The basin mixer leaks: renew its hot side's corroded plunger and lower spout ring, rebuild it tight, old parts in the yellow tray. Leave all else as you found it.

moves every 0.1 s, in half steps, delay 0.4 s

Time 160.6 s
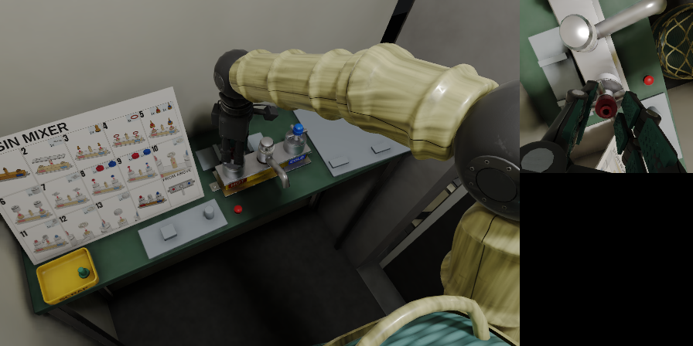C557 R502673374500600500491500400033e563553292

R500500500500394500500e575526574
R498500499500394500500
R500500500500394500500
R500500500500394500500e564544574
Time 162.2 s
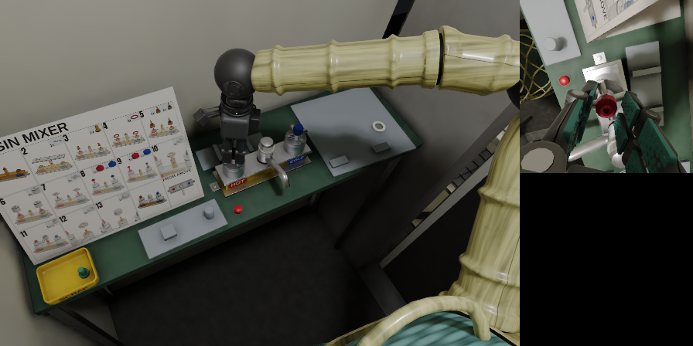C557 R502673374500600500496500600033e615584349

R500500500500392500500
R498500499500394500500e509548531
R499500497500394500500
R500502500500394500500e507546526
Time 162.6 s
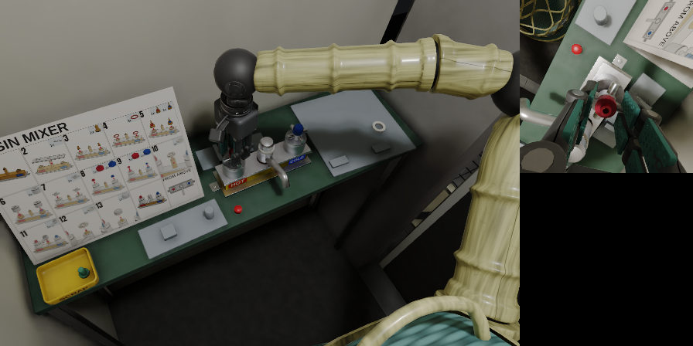C557 R502673374500600500424500565033e619596358

R500502500500394500500
R500500500500400500479e502542522
R499498497500434500500
R498500499500480500500
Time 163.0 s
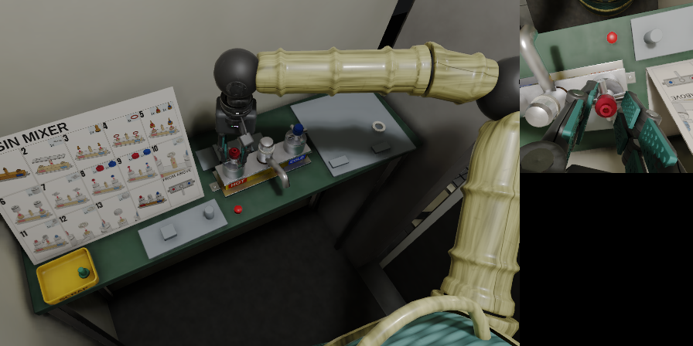C557 R502673374500600500402500478033e622609366

R500500500500536500500
R500500500500582500500e499470485
R500502500500604500500
R500502500500608500500e497456475
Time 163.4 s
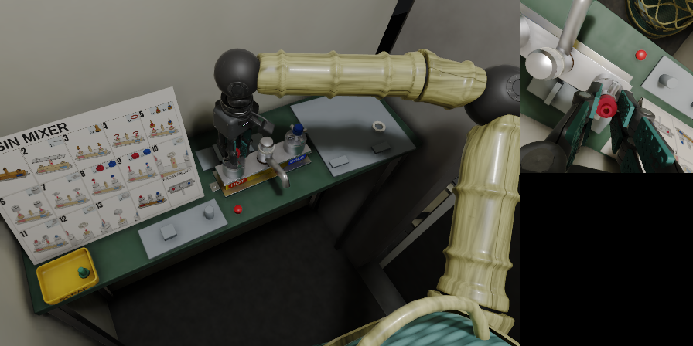C557 R502673374500600500431500427022e622614369

R500502500500606500500
R500502500500610500500e492454471
R500502500500610500500
R500502500500608500500e489454468
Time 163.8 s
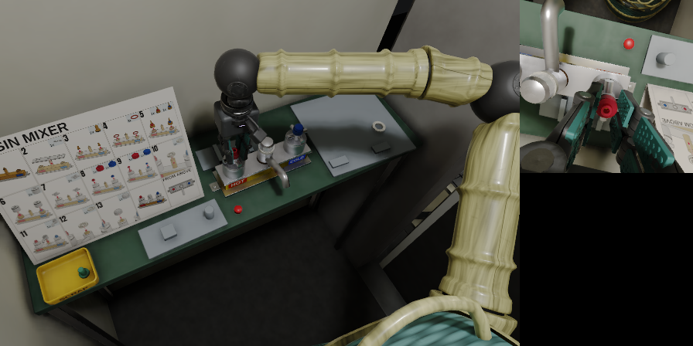C557 R502673374500600500404500471022e621608366

R500502500500608500500
R500502500500608500500e482450463
R500502500500610500500
R500502500498608499500e477448459
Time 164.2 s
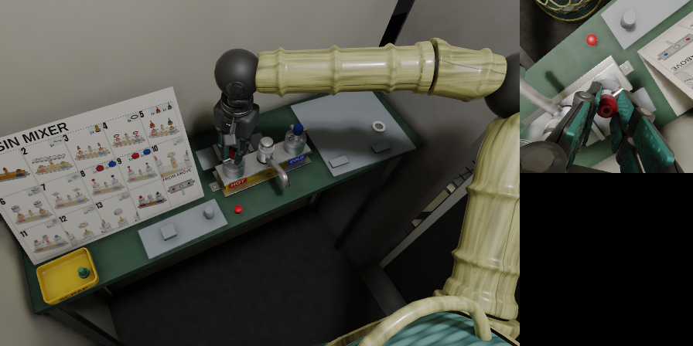C557 R502673374500600500420500560022e619596358

R500502500498608499500
R500502500498608499500e471450453
R500502500498610499500
R500502500498610499500e461450444
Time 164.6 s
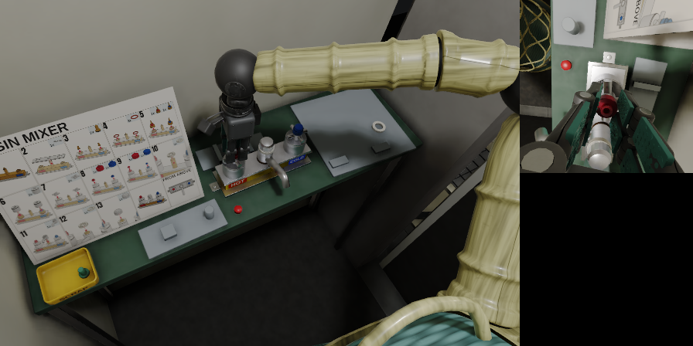C557 R502673374500600500490500600022e615584349

R500502500500608500500
R500502500500606500500e454452442
R500502500498606499500
R500502500498608499500e441456435
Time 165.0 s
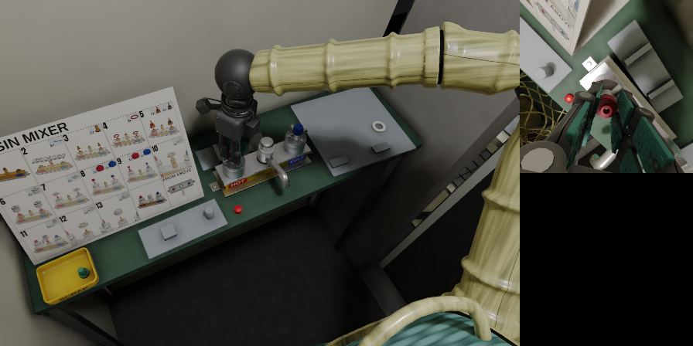C557 R502673374500600500567500574022e608572337

R500502500500608500500
R500502500501608498500e431464429
R500502500501608498500
R500502500501608498500e422474425
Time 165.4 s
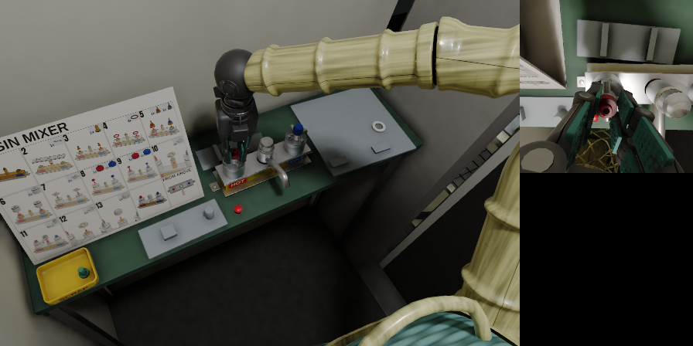C557 R502673374500600500599500511022e599564327

R500502500501608498500
R500502500499606497500
R500502500499608497500e411494430
R500502500499602497500
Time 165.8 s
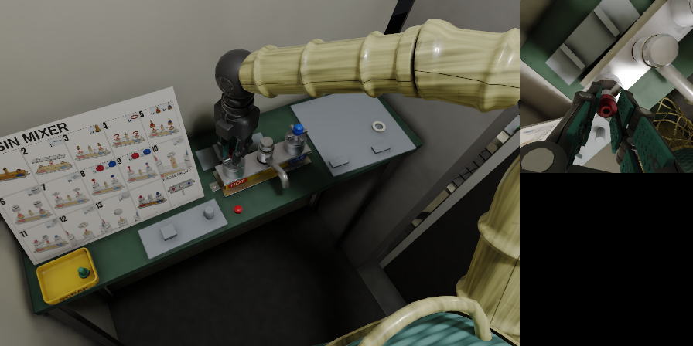C557 R502673374499600500575500434022e585556311

R500502500499566497500
R500502500498524499500
hold
hold
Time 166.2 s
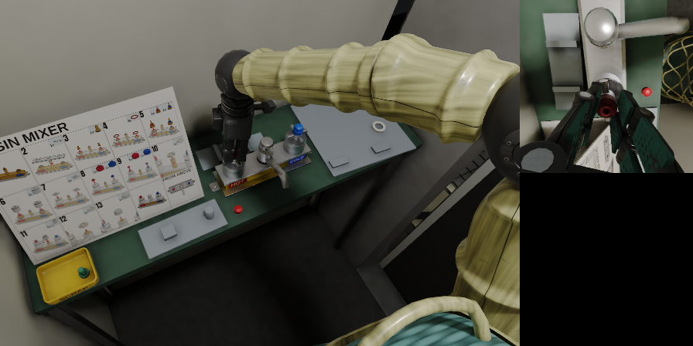C557 R502673374499600500502500400022e567553295

R500500500498496499511
R500500500498484499500
R500500500500448500500e546498537
R500500500500412500500
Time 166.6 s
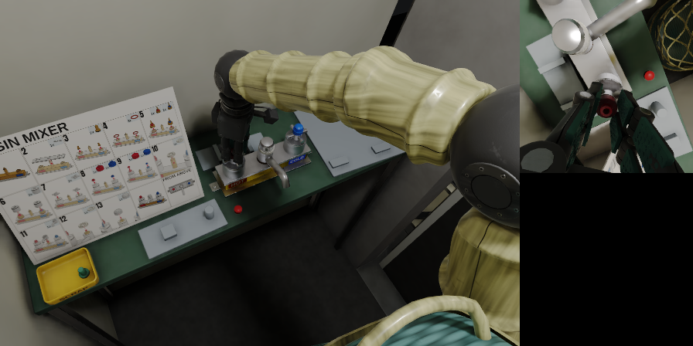C557 R502673374500600500472500404022e560553289

R502500501500396500500e582506570
R500498500500394500500
R498498499500394500500e579518573
R498500499500394500500
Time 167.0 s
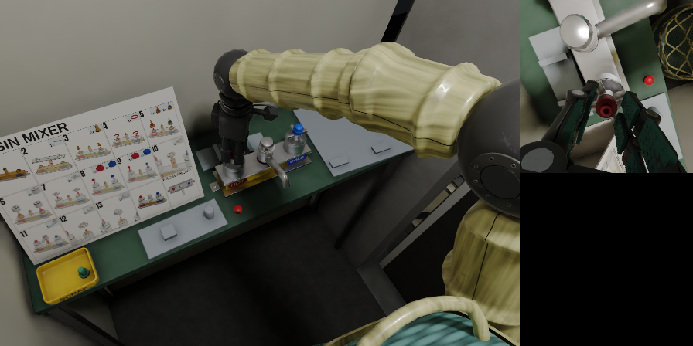C557 R502673374500600500499500400033e569553297

R500500500500394500500e573530577
R500500500500394500500
R500500500500394500500
R498502499498394499500e560546572
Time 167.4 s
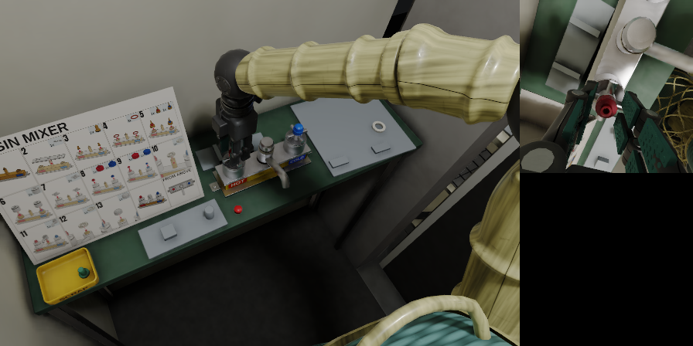C557 R502673374500600500565500424033e582555308

R498502499498396499500
R500502500500394500500e550552564
R501500498500392500500
R501500498500392500500e542554559
